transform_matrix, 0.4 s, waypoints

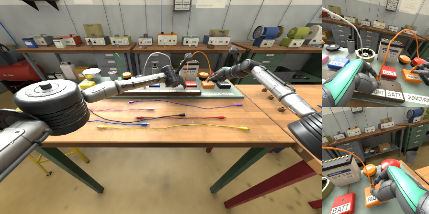R 816 -307 930, 34 63 -70, 87 -50 -3, 1, tips 14 35 124, 16 57 126, 7 44 67, -10 42 59, -22 40 54. L 738 -129 929, 30 -66 -69, -92 -38 -3, 0, tips 15 -36 124, 16 -58 125, 6 -44 66, -10 -42 59, -21 -41 53. Base. Head 0 27. Camera 188 0 1221, 77 0 -64, 0 -100 0
right matrix: 0.367 0.866 0.340 0.816 0.596 -0.500 0.628 -0.307 0.714 -0.028 -0.700 0.930; gripper: 0.001; thumb: 0.014 0.035 0.124; index: 0.016 0.057 0.126; middle: 0.007 0.044 0.067; ring: -0.010 0.042 0.059; little: -0.022 0.040 0.054
left matrix: 0.243 -0.923 0.298 0.738 -0.645 -0.383 -0.661 -0.129 0.725 -0.032 -0.689 0.929; gripper: 0.000; thumb: 0.015 -0.036 0.124; index: 0.016 -0.058 0.125; middle: 0.006 -0.044 0.066; ring: -0.010 -0.042 0.059; little: -0.021 -0.041 0.053
base: 0.000 0.000 0.000
head: 0.001 0.471

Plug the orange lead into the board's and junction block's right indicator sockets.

right matrix: 0.370 0.866 0.337 0.818 0.596 -0.500 0.628 -0.306 0.712 -0.031 -0.701 0.917; gripper: 0.000; thumb: 0.017 0.061 0.113; index: 0.021 0.031 0.113; middle: 0.007 0.045 0.064; ring: -0.010 0.043 0.057; little: -0.022 0.041 0.052
left matrix: 0.244 -0.923 0.296 0.740 -0.646 -0.383 -0.660 -0.130 0.723 -0.030 -0.690 0.916; thumb: 0.017 -0.061 0.114; index: 0.020 -0.034 0.114; middle: 0.006 -0.045 0.063; ring: -0.010 -0.043 0.057; little: -0.022 -0.041 0.052
